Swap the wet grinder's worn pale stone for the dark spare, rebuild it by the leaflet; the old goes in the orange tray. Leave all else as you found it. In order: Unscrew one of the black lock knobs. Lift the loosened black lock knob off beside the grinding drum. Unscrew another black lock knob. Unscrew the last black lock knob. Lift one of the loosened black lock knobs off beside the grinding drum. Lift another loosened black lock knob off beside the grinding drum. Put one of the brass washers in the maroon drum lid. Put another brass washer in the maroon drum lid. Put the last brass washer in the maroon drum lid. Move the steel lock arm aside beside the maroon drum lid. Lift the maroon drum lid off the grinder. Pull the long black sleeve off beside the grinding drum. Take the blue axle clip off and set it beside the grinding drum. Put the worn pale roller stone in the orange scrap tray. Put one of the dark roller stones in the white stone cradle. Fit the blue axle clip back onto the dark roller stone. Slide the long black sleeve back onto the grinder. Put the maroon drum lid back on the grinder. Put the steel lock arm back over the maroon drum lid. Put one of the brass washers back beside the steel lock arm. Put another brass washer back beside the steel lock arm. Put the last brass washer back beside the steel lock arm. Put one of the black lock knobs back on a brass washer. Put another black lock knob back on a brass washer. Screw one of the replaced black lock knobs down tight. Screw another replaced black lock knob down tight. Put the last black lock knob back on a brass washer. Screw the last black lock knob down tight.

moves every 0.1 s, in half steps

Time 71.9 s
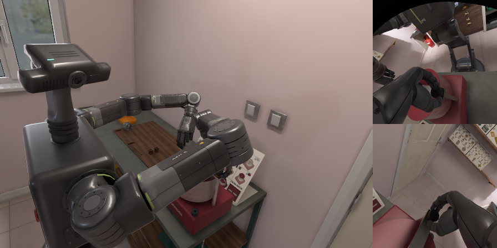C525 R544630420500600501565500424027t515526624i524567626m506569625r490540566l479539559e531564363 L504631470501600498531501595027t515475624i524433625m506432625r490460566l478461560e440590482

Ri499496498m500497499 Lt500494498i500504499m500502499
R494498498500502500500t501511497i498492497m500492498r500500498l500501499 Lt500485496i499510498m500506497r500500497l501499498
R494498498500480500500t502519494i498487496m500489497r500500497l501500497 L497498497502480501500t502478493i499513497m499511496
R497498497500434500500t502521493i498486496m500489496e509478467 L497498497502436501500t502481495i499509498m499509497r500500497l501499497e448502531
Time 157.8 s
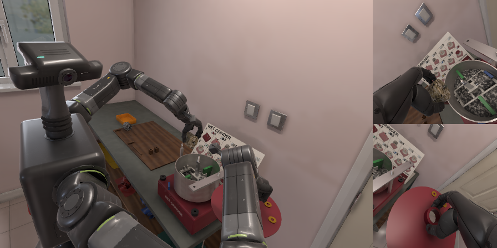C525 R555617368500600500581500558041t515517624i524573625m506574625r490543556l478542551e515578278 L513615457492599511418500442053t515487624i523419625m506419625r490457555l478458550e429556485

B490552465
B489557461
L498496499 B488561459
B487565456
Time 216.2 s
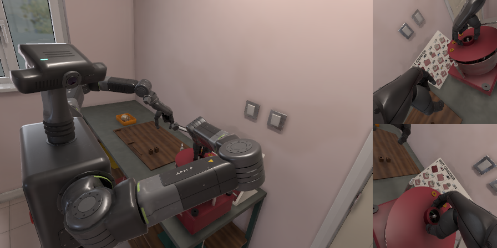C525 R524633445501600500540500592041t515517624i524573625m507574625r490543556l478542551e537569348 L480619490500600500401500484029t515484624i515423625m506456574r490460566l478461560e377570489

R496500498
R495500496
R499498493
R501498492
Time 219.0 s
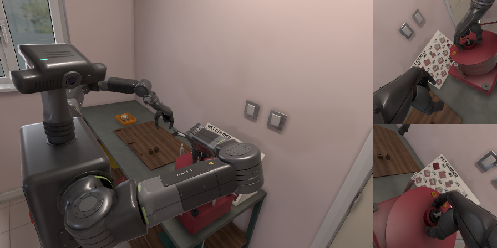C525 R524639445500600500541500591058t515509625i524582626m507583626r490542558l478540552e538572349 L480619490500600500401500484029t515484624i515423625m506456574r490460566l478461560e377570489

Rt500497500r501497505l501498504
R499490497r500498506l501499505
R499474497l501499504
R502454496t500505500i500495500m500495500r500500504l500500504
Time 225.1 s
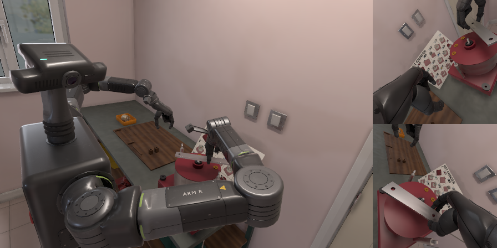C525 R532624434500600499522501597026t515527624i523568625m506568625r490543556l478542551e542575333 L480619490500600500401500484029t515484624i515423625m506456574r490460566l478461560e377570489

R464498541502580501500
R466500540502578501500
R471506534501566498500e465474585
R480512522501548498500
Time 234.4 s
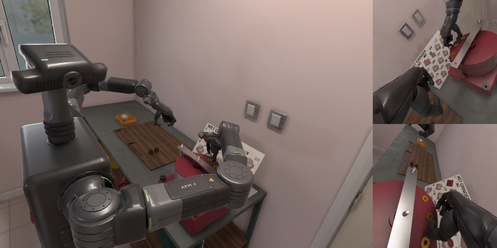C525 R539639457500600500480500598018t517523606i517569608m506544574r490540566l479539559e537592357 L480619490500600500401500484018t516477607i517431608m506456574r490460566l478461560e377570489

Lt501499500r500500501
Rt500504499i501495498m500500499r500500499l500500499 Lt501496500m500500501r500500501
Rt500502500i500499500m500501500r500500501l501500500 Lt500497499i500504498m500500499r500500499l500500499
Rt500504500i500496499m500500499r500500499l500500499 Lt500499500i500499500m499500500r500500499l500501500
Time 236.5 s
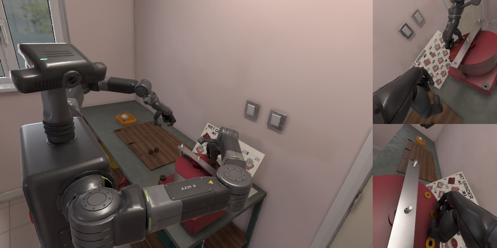C525 R540645457500600501482499598015t517526606i517568607m506544575r490540566l478539560e537595357 L480620490500600500401500484015t517474606i517432608m506456574r490460566l479461560e377570489

Rt501503500i500498501
Rt501505500i500496501
hold
Ri500495500
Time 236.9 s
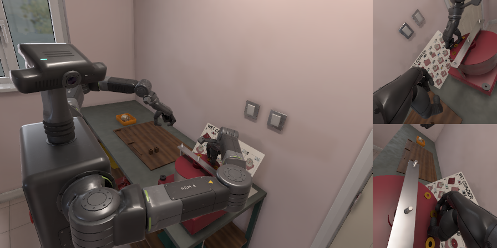C525 R540645458500600501482499598009t518530606i518565607m506544575r490540566l478539560e537595357 L480619490500600500401500484015t517474606i517432608m506456574r490460566l479461560e377570489

hold
Rt500501500i500497500
Rt500499500i500500501
Ri500498499m500500499r500500499l501500499
Rt500501499i500497499m500500497r500500497l501500497
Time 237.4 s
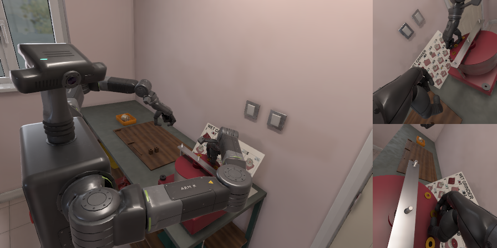C525 R540645458500600501482499598007t517530606i518562607m506543574r490540566l479539559e537595357 L480619490500600500401500484015t517474606i517432608m506456574r490460566l479461560e377570489

hold
Rt500503499i500496499m500500497r500500497
Rm500500497r500500497l500500498
Rm500500497l500500498
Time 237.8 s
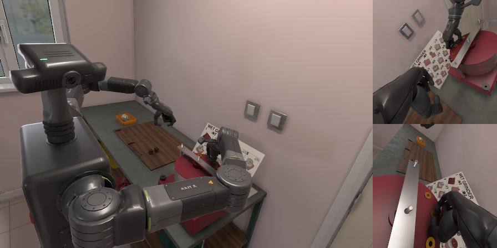C525 R540645457500600501481499598007t517531606i518562607m506544571r490540563l479539557e537595357 L480619490500600500401500484015t517474606i517432608m506456574r490460566l479461560e377570489

R500500496m500500497r500500497l500500498
R500494496m500500497r500500497l500501498
R500486496
R499476497m500500497r500501498l500501498
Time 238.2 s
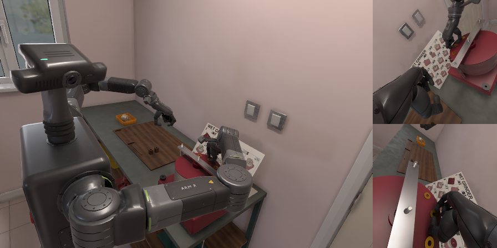C525 R540643457500600501481499598007t518531606i518562608m506544567r490540559l478540554e537594356 L480620490500600500401500484015t517474606i517432608m506456574r490460566l479461560e377570489

R497468497
R497450497
R497434492m500501499r499501499l500501499
R479434478e506460485
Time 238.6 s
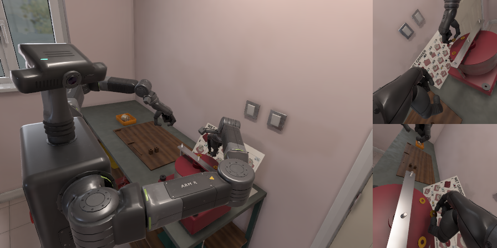C525 R539634457500600501481499598007t518531606i518562608m506544565r490541558l478541552e537590356 L480619490500600500401500484015t517474606i517432608m506456574r490460566l479461560e377570489

R458452461e513462464
R443472449
R440490447
R456508460
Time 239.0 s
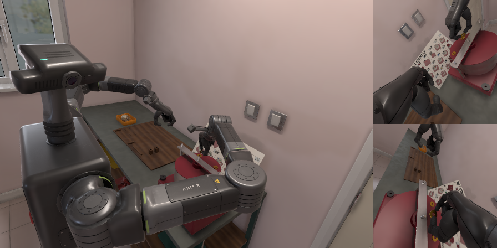C525 R527628447501600501481499598007t518531606i518562608m506545564r490542557l478542552e541584346 L479619489500600500401500484015t517474606i517432608m506456574r490460566l479461560e377570489

R476518479
R489516491
hold
R500498496499498502500
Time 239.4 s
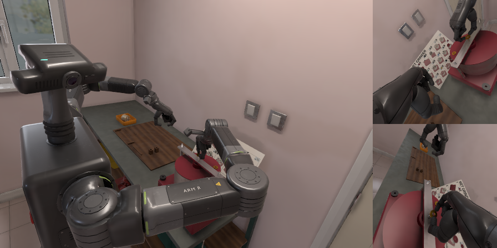C525 R525630445500600501481499598007t518531606i518562608m506545564r490542557l478542552e541585344 L480620490500600500401500484015t517474606i517432608m506456574r490460566l479461560e377570489

R500496496
hold
hold
R499502497
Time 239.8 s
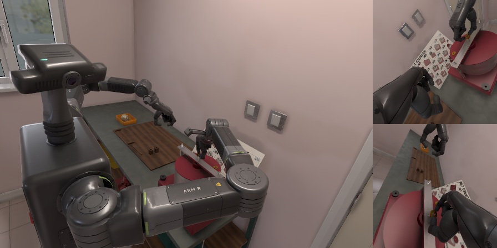C525 R525630445499600500481500598007t518531606i518562608m506545564r490542557l478542552e541585344 L480619490500600500401500484015t517474606i517432608m506456574r490460566l479461560e377570489

R501506498499502497500
hold
R499500497500500500500
R499500497
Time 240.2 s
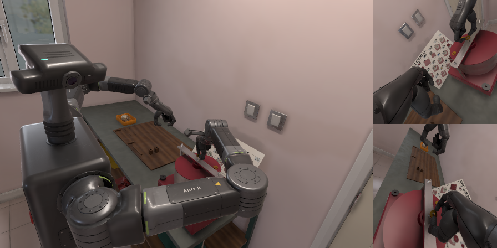C525 R525631445500600500481500598007t518531606i518562608m506545564r490542557l478542552e541585345 L480619490500600500401500484015t517474606i517432608m506456574r490460566l479461560e377570489

hold
R499498497
R497500497
R498500495
hold
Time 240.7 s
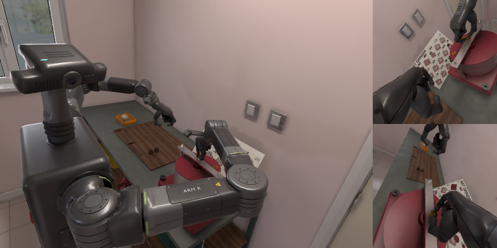C525 R525632445500600500481500598007t518531606i518562608m506545564r490542557l478542552e541585345 L480619490500600500401500484015t517474606i517432608m506456574r490460566l479461560e377570489

R502498494
hold
R501500498
R500500500
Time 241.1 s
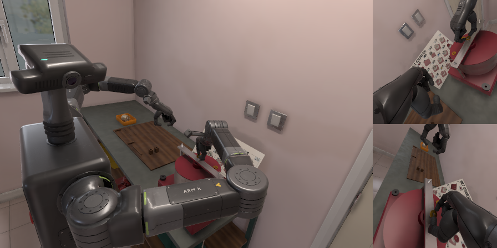C525 R525632445500600500481500598007t518531606i518562608m506545564r490542557l478542552e541585344 L480619490500600500401500484015t517474606i517432608m506456574r490460566l479461560e377570489

hold
R498498499
R497500497
R495500496
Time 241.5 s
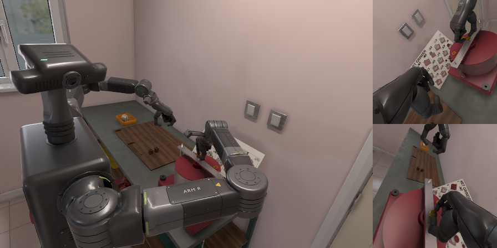C525 R525632445500600500481500598007t517531606i518562608m506545564r490542557l478542552e541586345 L480619490500600500401500484015t517474606i517432608m506456574r490460566l479461560e377570489

hold
R498500495
R500500496
R502502496
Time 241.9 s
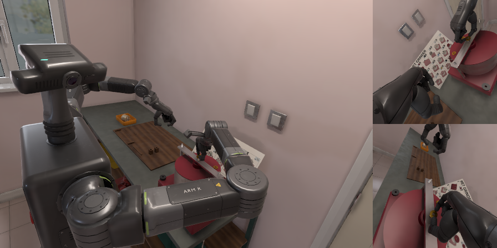C525 R525632445500600500481500598007t517531606i518562608m506545564r490542557l478542552e541586344 L480619490500600500401500484015t517474606i517432608m506456574r490460566l479461560e377570489

hold
R499502497
hold
hold
hold
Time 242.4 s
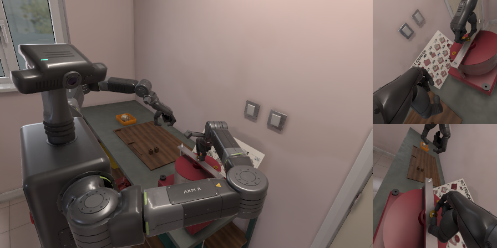C525 R525633445500600500481500598007t517531606i518562608m506545564r490542557l478542552e541586345 L480619490500600500401500484015t517474606i517432608m506456574r490460566l479461560e377570489

R497504497
R497510497
R499512497
R499512497t501501499i501496498e500502500
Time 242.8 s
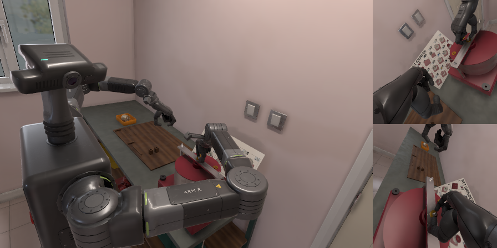C525 R525635445500600500481500598007t517531606i518562608m506545564r490542557l478542552e541587345 L480619490500600500401500484015t517474606i517432608m506456574r490460566l479461560e377570489

Rt500501500i500499500e499494502
R499500497500502500500t500499500i500501500
Ri500502500
Rt500497500i500503500
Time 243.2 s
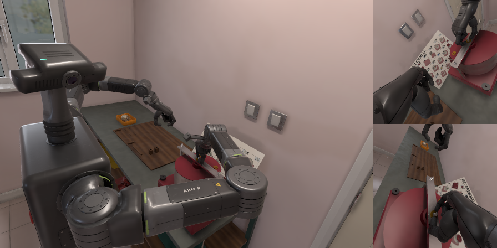C525 R525636445500600499482501598008t517530606i518563608m506545564r490542557l478542552e541586345 L479619490500600500401500484015t517474606i517432608m506456574r490460566l479461560e377570489

Rt499494501i499506500m500499503r500500502l500499502
Rt499495500m500500506r501498503l500498504
Rt500497500m500499507r500499506l500500503
Rm500500506l501499504
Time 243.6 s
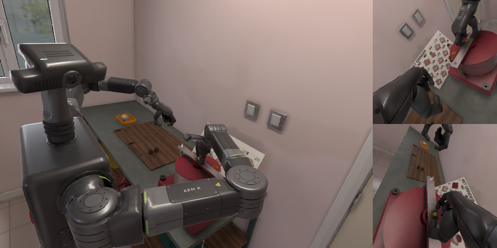C525 R525636445500600500482500598016t517525607i517568608m506544570r490540561l478540555e541586345 L480619490500600500401500484015t517474606i517432608m506456574r490460566l479461560e377570489

R500486496m500500504r500500504l501499504 L513500490
R500468496t500501500i500499500 L537504478502504501500
R519460495500512500500m500500502r500500502 L564508466502508501500
R555466492500530500500 L584514454500510500500
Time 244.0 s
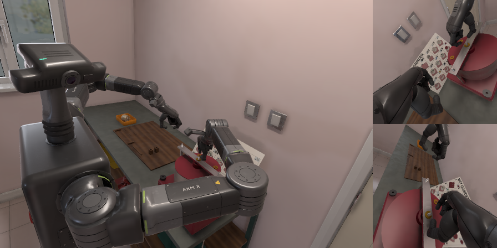C525 R526631445500600500486500599015t517526606i517568608m506544574r490540565l479539559e541584344 L487621486500600500401500487015t517474606i517432608m506456574r490460566l479461560e386567490

R580482490500544500500r500500501 L594516450500512500500
R594504487500552500500 L597516449500512500500e601482492
R575528490501542498500 L595514448501512498500e601486485
R535548495501520498500 L592514449501510498500e598498482
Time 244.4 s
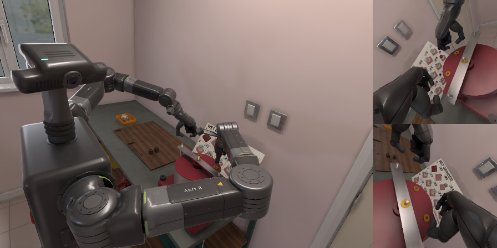C525 R544632443500600500519501598014t517526607i517568608m506544574r490540566l479539559e542582341 L509625475499600500400499496015t517474606i517432608m506456574r490460566l479461560e408564489

R503546497 L589520452501510498500e595508479
R497524497 L585530455501510498500e594518476
L561540467501508498500e570524481
L527554483e538526492
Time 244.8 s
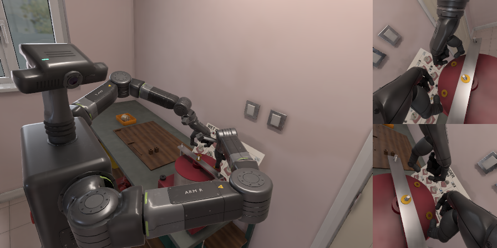C525 R545638443500600500521500598014t517526607i517568608m506544574r490540566l479539559e542585341 L527634466499600500400499504015t517474606i517432608m506456574r490460566l479461560e427567484

L503548497
L496520500
L496502500
hold
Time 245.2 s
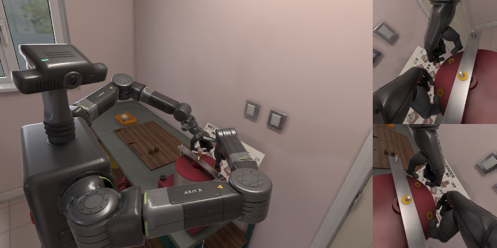C525 R545638443500600500521500598014t517526607i517568608m506544574r490540566l479539559e542585341 L527638466500600500400500504015t517474606i517432608m506456574r490460566l479461560e429570484

hold
hold
R498500499
R497500501 L497498501
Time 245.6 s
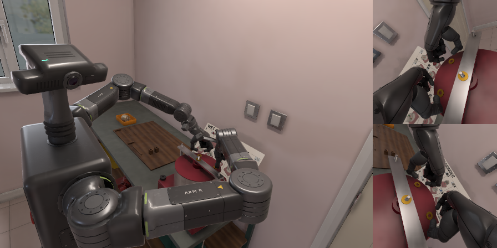C525 R545638443500600500521500598014t517526607i517568608m506544574r490540566l479539559e542585341 L527638466500600501400500504015t517474606i517432608m506456574r490460566l479461560e429570484

R497498501
hold
hold
hold
R500516500502500501500 L496514498498500499500
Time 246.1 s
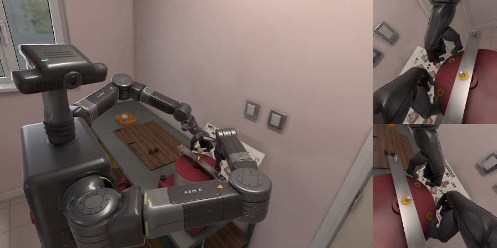C525 R545638443500600500521500598014t517526607i517568608m506544574r490540566l479539559e542585341 L527639466500600501400500504015t517474606i517432608m506456574r490460566l479461560e429570484

R499532502 L496530498
R499532502 L498532499
R500520500 L499522497
R499510497 L499508497
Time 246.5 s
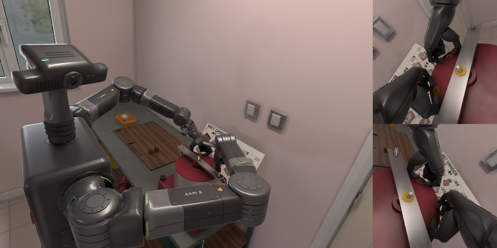C525 R545645444500600500521500598014t517526607i517568608m506544574r490540566l479539559e542589342 L527645466500600500400500504015t517474606i517432608m506456574r490460566l479461560e430573485

L497500497
hold
Rt500502500i500498500 Lt500497500i500502500
Rt501505500i501495500 Lt500495500i500505500
